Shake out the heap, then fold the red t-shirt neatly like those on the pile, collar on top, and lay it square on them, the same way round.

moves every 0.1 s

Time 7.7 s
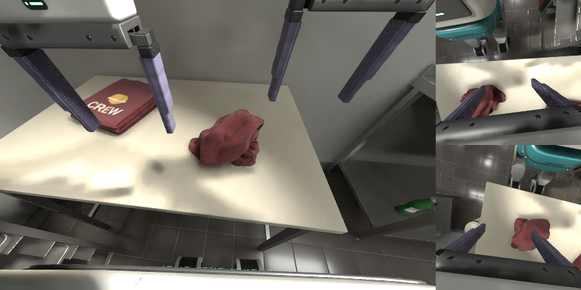C550 R544540311500600500400500504128e601485263 L462546296500600500400500503128e394491267 E502549

R500500500500500500489
R494506508501503500500
R485515520504508500478
R479522528506510501500
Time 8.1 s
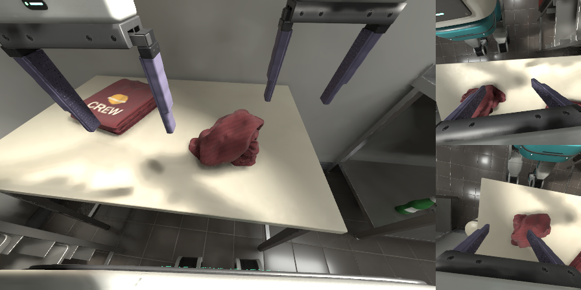C550 R540545317500600504401499511106e598485266 L462546296500600500400500503128e394491267 E502549

R478523530506511501490
R478522530506511501500e479501515
R478522530506511501489e478500514
R478522530506511501500
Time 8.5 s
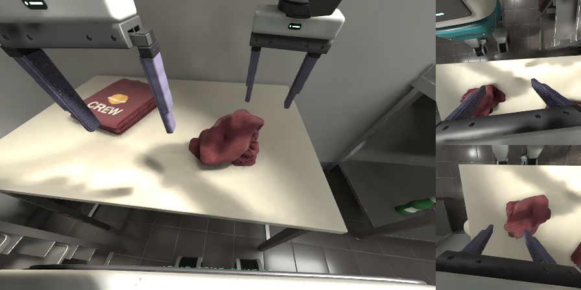C550 R530555330500599512404497528085e589486273 L462546296500600500400500503128e394491267 E502549

R479522530507511501500
R483525525505508501500
R490529516
R494531511501501501500
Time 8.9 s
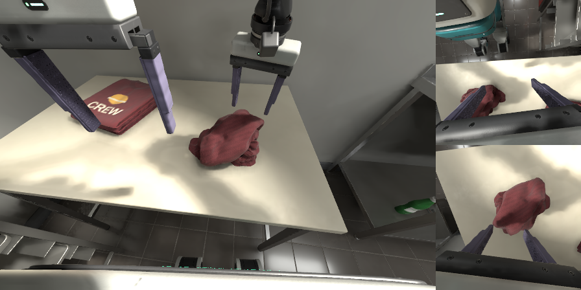C550 R524567340501599517407495536085e581490280 L462546296500600500400500503128e394491267 E502549

R496531509e494510509
R496532509
R495532509
R497523507
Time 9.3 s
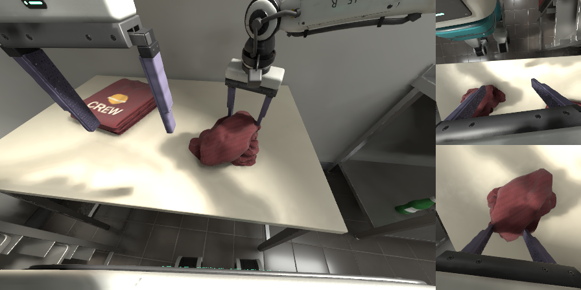C550 R522580343501599517407494537085e578496285 L462545296500600500400500503128e394491267 E502549

R499509503
hold
R500500500500500500460
R500500500500500500490
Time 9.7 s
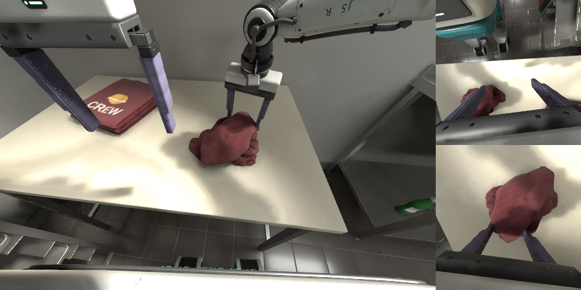C550 R522581344500599517407494537085e578497286 L462545296500600500400500503128e394491267 E502549

R500500500500500500490
R500500500500500500490
R500500500500500500490
R500500500500500500490
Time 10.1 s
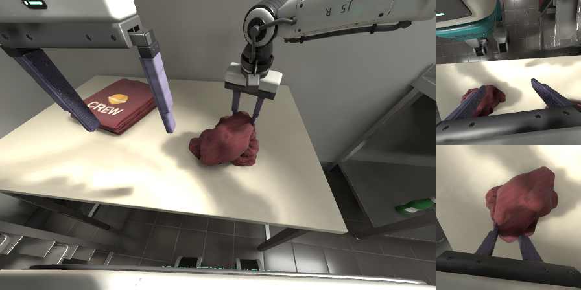C550 R522581344500599517407494537050e578497286 L462545296500600500400500503128e394491267 E502549

R500500500500500500490
R500500500500500500490
R500500500500500500490
R500500500500500500490
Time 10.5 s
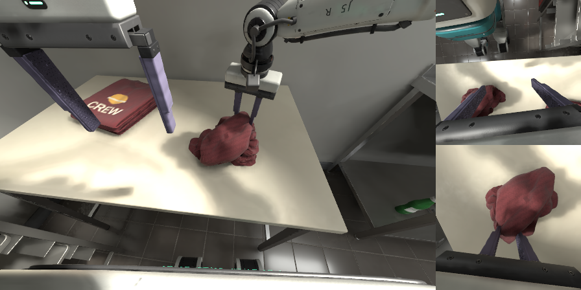C550 R522581344500599517407494537040e578497286 L462545296500600500400500503128e394491267 E502549

R500500500500500500490
R500500500500500500490
R500500500500500500490
R500500500500500500490
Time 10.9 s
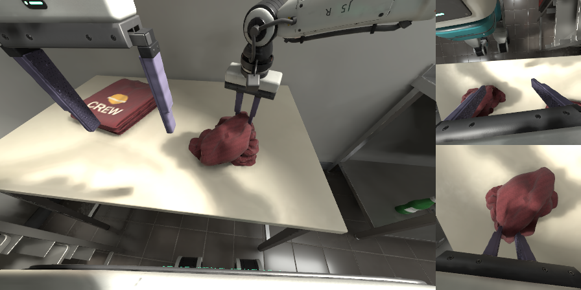C550 R522581344500599517407494537033e578497286 L462545296500600500400500503128e394491267 E502549

R500500500500500500490
R500500500500500500490
hold
R500500500500500500490
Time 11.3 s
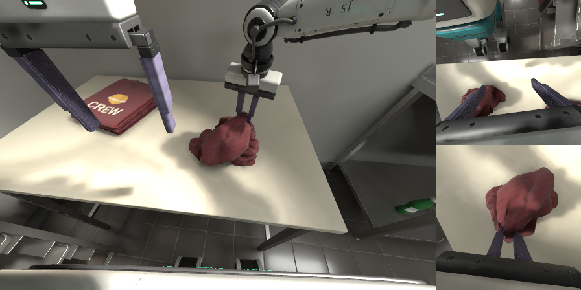C550 R522581344501599517407494537023e578497286 L462545296500600500400500503128e394491267 E502549

R500500500500500500490
R499500500500500500490
R499500500500500500490
R500500500
hold
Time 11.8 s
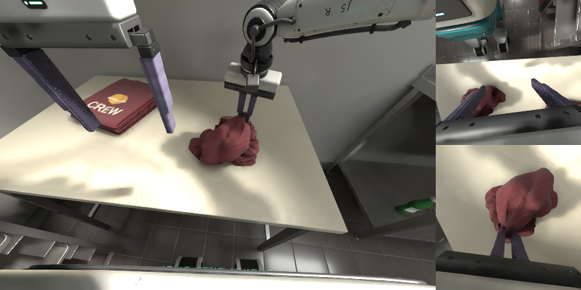C550 R522581344501599517407494537014e578497286 L462545296500600500400500503128e394491267 E502549

R500500500500500500493
R500500500500500500493
R500500500500500500495
R500500500500500500495
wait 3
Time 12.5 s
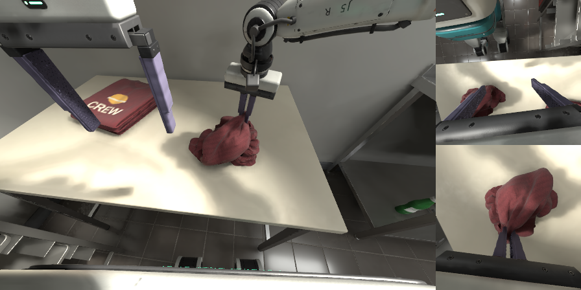C550 R522581344501599517407494537008e578497286 L462545296500600500400500503128e394491267 E502549

R500480501504496499500
R500460501507492497500
R501451500508491497500e503477483
R501453501508492497500e502478482
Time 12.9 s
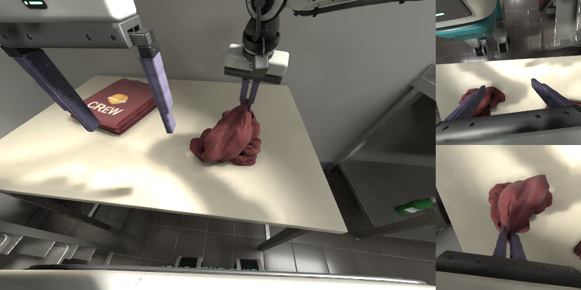C550 R522570344502597524404494529008e579490281 L462545296500600500400500503128e394491267 E502549

R500453502508492497500
R500453501508491496500
R500452501508491496500
R500452501508492497500
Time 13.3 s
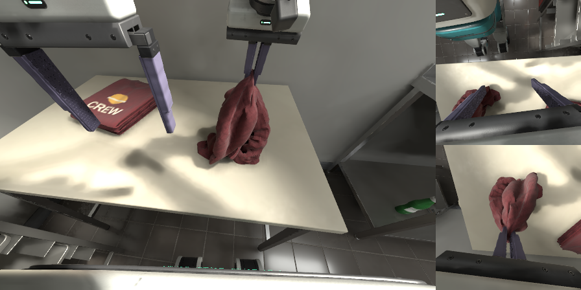C550 R522549345502593536401497516008e580483274 L462545296500600500400500503128e394491267 E502549

R500452501508492497500e501485484
R500452502508492497500e500486484
R498452503511494498500e501487484
R498452505514496500500e503488483
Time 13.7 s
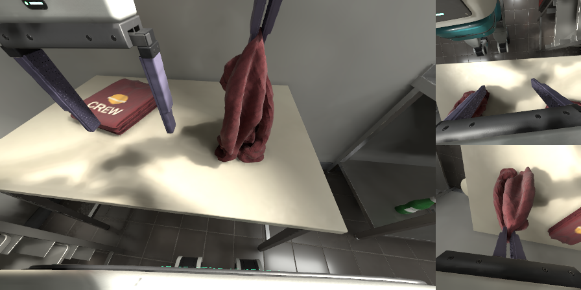C550 R522525346501586550400500503008e581477267 L462546296500600500400500503128e394491267 E502549

R498451506515497501500e504489482
R498451506515497501500e503490483
R497450506515497501500e502490485
R497450505515497501500e502491486
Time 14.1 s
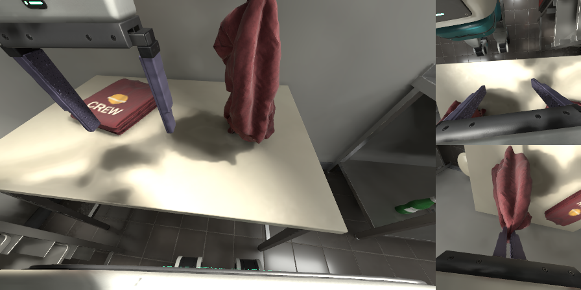C550 R521507348498575566400498499008e582472260 L462545296500600500400500503128e394490267 E502549

R497450505515497501500e501493486
R498450505515497501500e501494487
R498449505515497501500
R498449505516497501500
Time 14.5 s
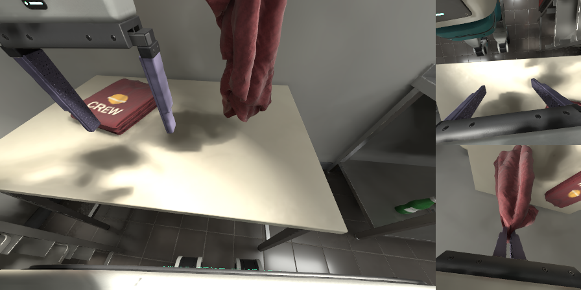C550 R520482350493556582400498494008e582470254 L462546296500600500400500503128e394491267 E502549

R497449504516497501500
R497449504515498501500e501500499
R497449504515498501500
R497450505516497501500
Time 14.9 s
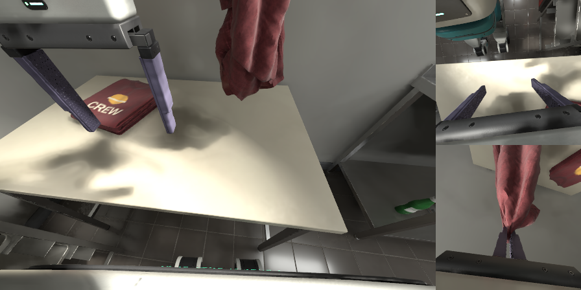C550 R519459352490536593401498490008e582469253 L462546296500600500400500503128e394491267 E502549

R497449503516497501500
R498452502514497501500
R498470501509498500500
R499490501
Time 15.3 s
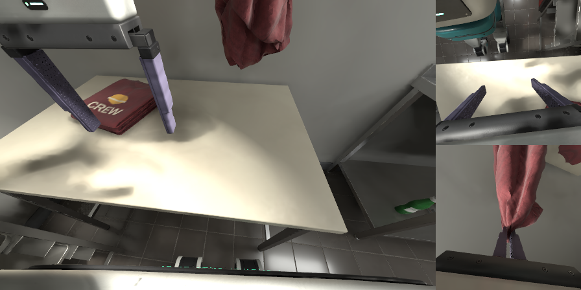C550 R518441353486519597401500486008e580468252 L462546296500600500400500503128e394491267 E502549

hold
hold
hold
hold
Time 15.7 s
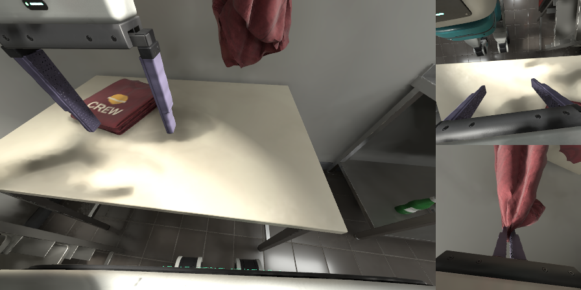C550 R518441353486518597401500486008e580468252 L462546296500600500400500503128e394491267 E502549

R500498500 L500498500
R500493500e500493498 L500494500e500494500
R500487500e501485497 L500487500e500486500
R500481499501500500500e501480499 L500481500e500480500
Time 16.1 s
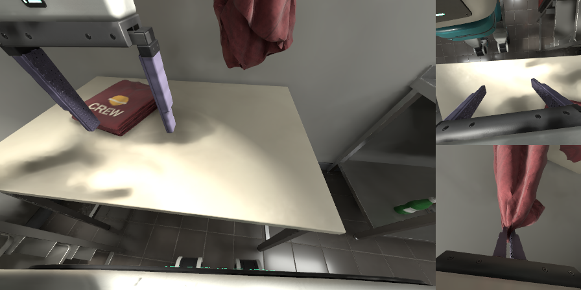C550 R518440353486518597401500486008e580468251 L462545296500600500400500503128e394490267 E502549

R500476499e499479500 L500476500e501478500
R500474500e498479501 L500474500e501478500
R499475500e498479501 L500476499e500479500
R500479500e500479500 L500479499e500479500
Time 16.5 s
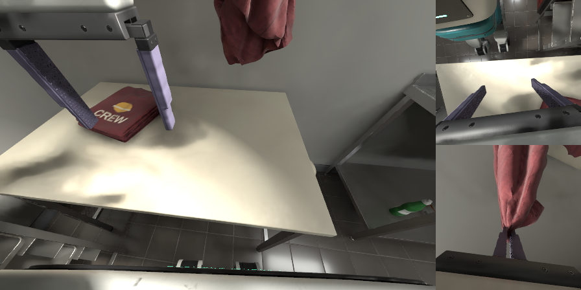C550 R518439353486517598401500486008e579467252 L462544296500600500400500503128e394489267 E502549

R500480500e501480500 L500480500e500479500
R500480500e501480500 L500480500e500480500
R500480500e501480500 L500481500e500480500
R500480500e501480500 L500481500e500480500
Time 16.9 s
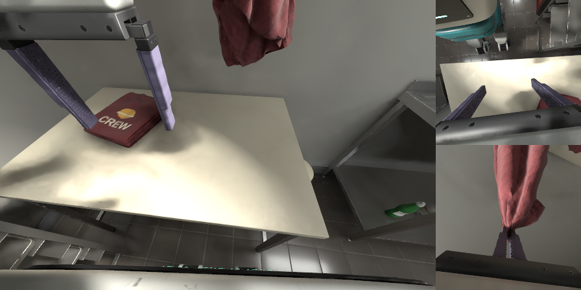C550 R518439353486517598401500486008e579468252 L462544296500600500400500503128e394490267 E502549

R500479500e501480500 L500480500e500480500
R500480500e501480500 L500480500e500480500
R500480500e501480500 L500480500e500480500
R500483500e503480499 L500483500e499481500
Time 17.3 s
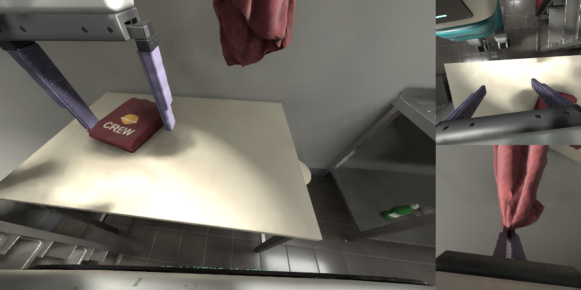C550 R518439353486517598401500486008e579468252 L462544296500600500400500503128e394490267 E502549

R500489500e505484499 L500489500e499485501
R500495499e503492499
R500499500
hold
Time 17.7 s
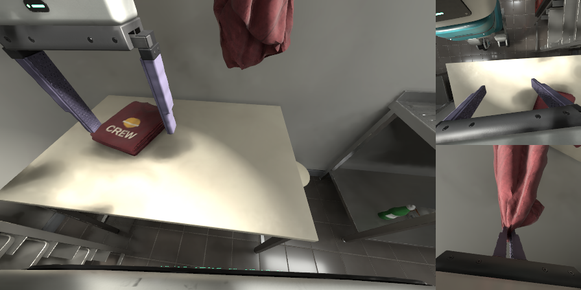C550 R518441353486517598401500486008e580468251 L462546296500600500400500503128e394491268 E502549

hold
hold
hold
hold
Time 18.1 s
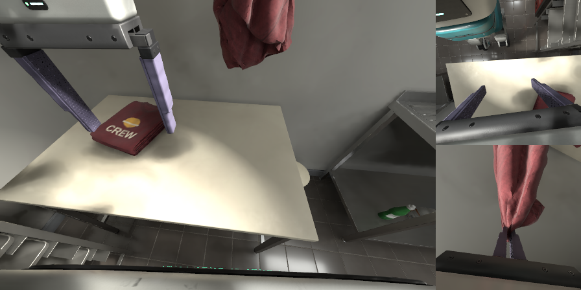C550 R518441353486517598401500486008e580468251 L462546296500600500400500503128e394491268 E502549

hold
hold
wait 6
R500533500e520509507
R500565500
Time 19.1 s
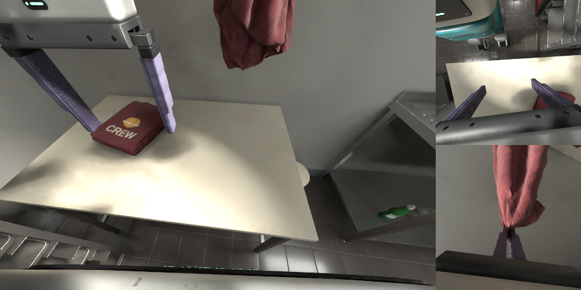C550 R518446353486517598401500486008e584469253 L463546296500600500400500503128e394491268 E502549

R501578501
R501570500
R499516499499499500500
R499453499
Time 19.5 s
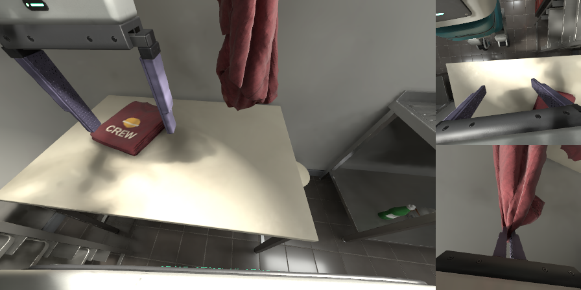C550 R518470354486516598401500486008e593474254 L462546296500600500400500503128e394491267 E502549

R499420498
R499443498
R499509500e503500496
R501563502
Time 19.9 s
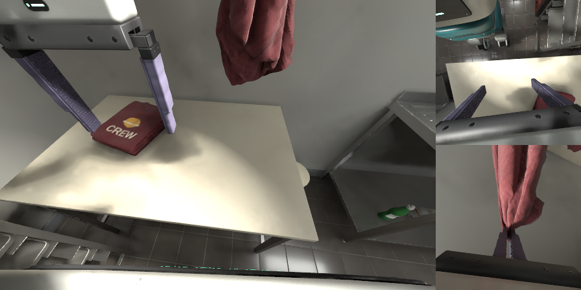C550 R518452353486518597401500486008e587471254 L463546296500600500400500503128e394491268 E502549

R503583501
R501546500
R499478500
R498429499
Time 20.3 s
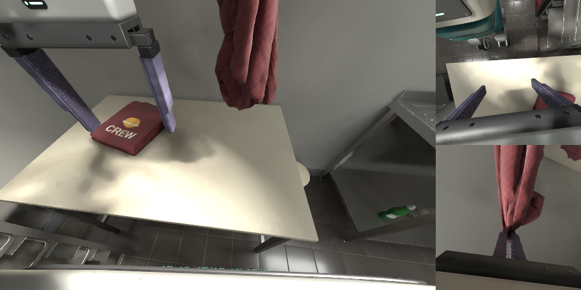C550 R518472354486517598401500486008e592474254 L462545296500600500400500503128e394491267 E502549

R499417498
R500466499e486492496
R501534501
R503576502
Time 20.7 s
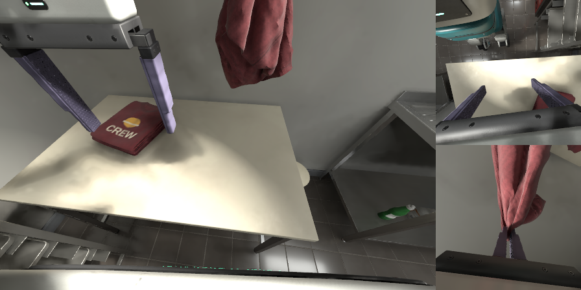C550 R518451353486518597401500486008e588471253 L463546296500600500400500503128e394491268 E502549

R502577501
R500514500
R499442499
R498430497e477486494
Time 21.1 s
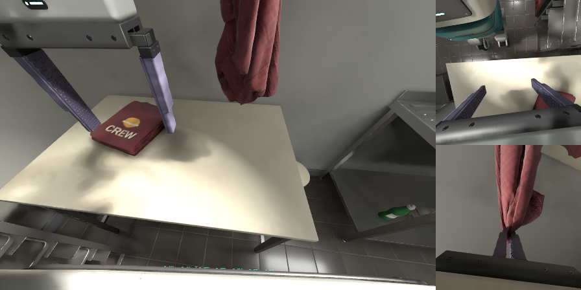C550 R518461354486517597401500486008e590473253 L462546296500600500400500503128e394491267 E502549

R498467498
R501494501
hold
hold
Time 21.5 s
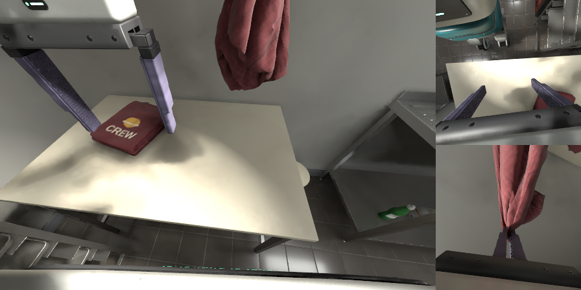C550 R518453353486517597401500486008e587471252 L462546296500600500400500503128e394491267 E502549

hold
hold
hold
E500497
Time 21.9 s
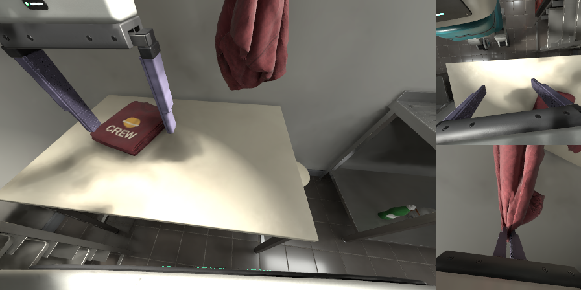C550 R518453353486517597401500486008e587471252 L462546296500600500400500503128e394491267 E502549

E497479
E492449
E486416
E482391
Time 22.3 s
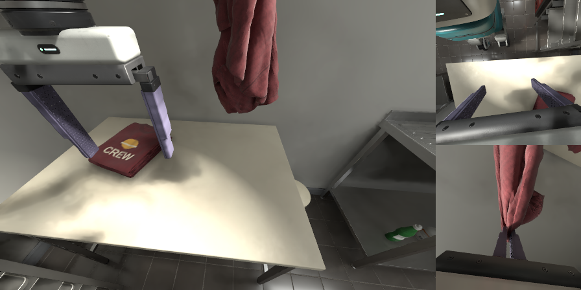C540 R514457352483517597402500483008e587475253 L461550293500600500400500500128e393495263 E500539

E481382
E482392
E487419
hold
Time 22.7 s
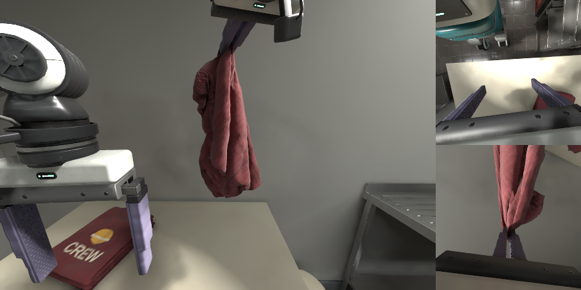C513 R504469352475517595403500475008e584486259 L455561289500600500400500492128e390506253 E496512

hold
hold
hold
hold
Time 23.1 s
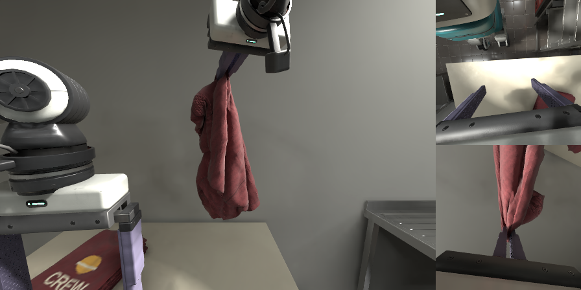C509 R503471352474517595404500474008e584488261 L455563288500600500400500491128e390508252 E495508

hold
hold
L505502506507502498497
L511504512513505496494
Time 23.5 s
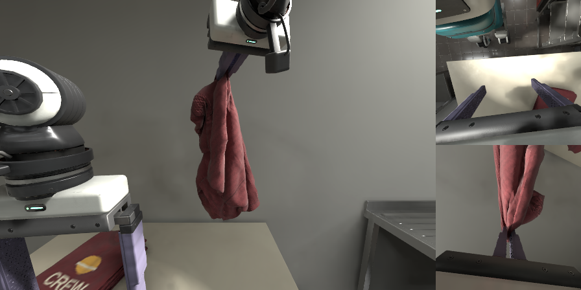C509 R503471352474517595404500474008e584488260 L456564290502600507400503493128e389508251 E495508

L513505514515506496500
L513505515516506496491
L514504515516506495500
L514503514515506495497
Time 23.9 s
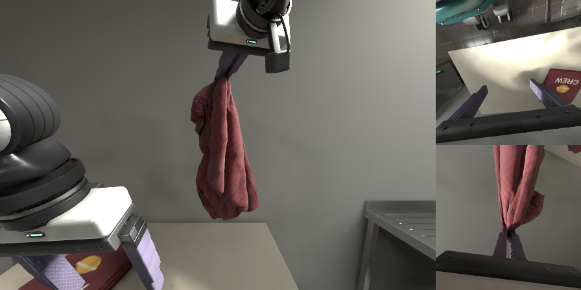C509 R503471352474517595404500474008e584488261 L462565297510595530401509504116e387510249 E495508

L513503514515505495500e493504493
L513503514516505495497
L514503514516506495500
L514503513515506496500
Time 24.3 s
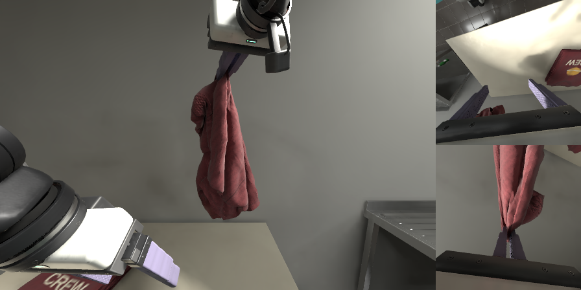C509 R503470352474517595404500474008e584488261 L468567303520584550402514515113e384512247 E495508

L513503513515506496500
L514502513516506495495
L514502513516506495500
L513502513515506495497
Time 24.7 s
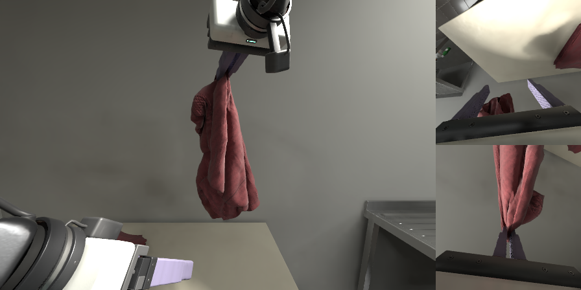C509 R503470352474517595404500474008e584488261 L474568309530569566405515528105e381516248 E495508

L513500513513505496500e498507504
L509499508508503498500e500502503
Le499501502
hold
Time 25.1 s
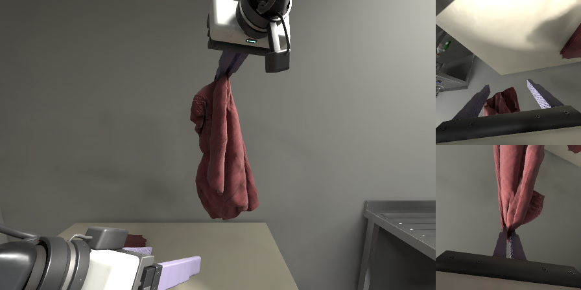C509 R503470352474517595404500474008e584488261 L477568312535562571407515533105e381518249 E495508

hold
hold
hold
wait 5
L502501507504506498481
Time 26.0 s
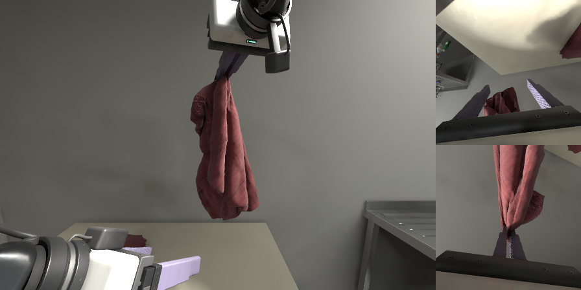C509 R503471352474517595404500474008e584488261 L477568312536561571407515534105e380518249 E495508

L505501513508511497476
L505502514509513496500
L505502513508513496475
L505501513508513496500
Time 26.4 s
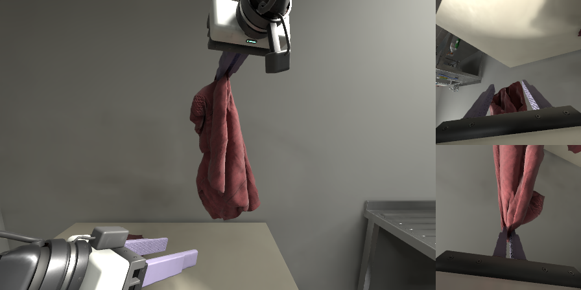C509 R503471352474517595404500474008e584488261 L480569318553550569417514553077e374529247 E495508

L506501513509514496495
L505501513509513496500e493513494
L504502513508513496496
L505501512508513496500
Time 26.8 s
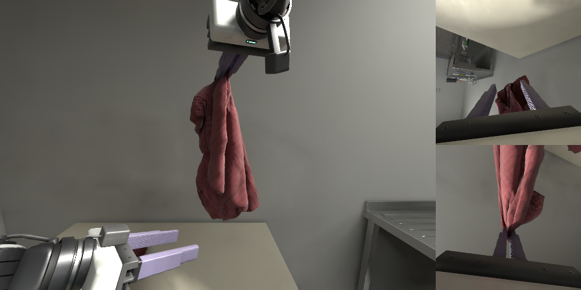C509 R503471352474517595404500474008e584488261 L482570324569537562430511571068e371535244 E495508

L506502512509513496496
L506501512509513496500
L504500512509513496496
L503499513509513497500
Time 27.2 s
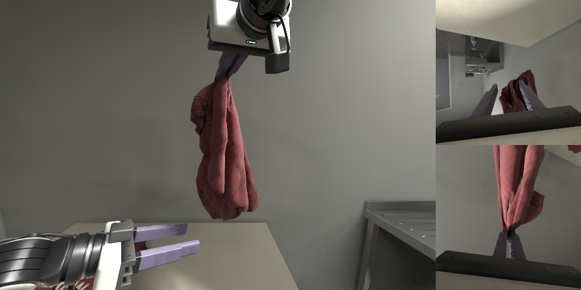C509 R503471352474517595404500474008e584488261 L484570330582525551446503584060e375529247 E495508

L504499511508512496497e516487518
L508498507507509491500e501521517
L510495505506506487500e494540515
L510493505506504485500e496539514
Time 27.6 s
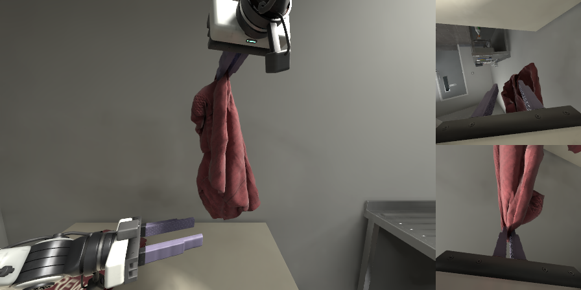C509 R503470352474517595404500474008e584488261 L488568333590508542458501591057e378532255 E495508

L510492505506503484496
L511492505506503484500
L510492505506503485497
L509492505506503485500
